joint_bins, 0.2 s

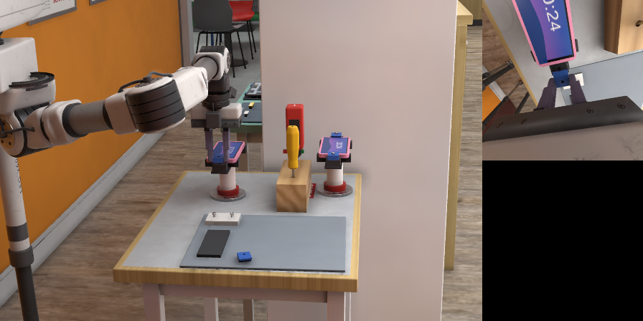R joints 32 103 -82 118 -75 91 0, 610 200 140, 1 0 -100, 100 -5 1, 25. Torso joints 634. Base. Camera 859 -1476 665, -11 95 -30, 99 11 -3

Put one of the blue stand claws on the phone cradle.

121 129 126 124 128 127 131 1 128 128 128 128
